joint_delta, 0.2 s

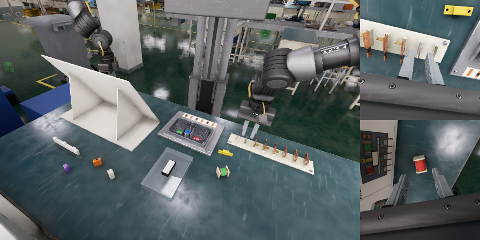R joints 49 84 -118 127 -27 -38 6, 157 -453 80, 0 0 -100, -97 -26 0, 46. L joints 68 29 -123 120 -59 -38 -14, 296 215 59, 0 0 -100, -19 -98 0, 21. Torso joints 921. Base. Camera 837 92 502, -75 -20 -62, -29 96 3

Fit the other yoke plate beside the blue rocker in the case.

R500500500501499498501500 L500499500500500500501500 B500500500
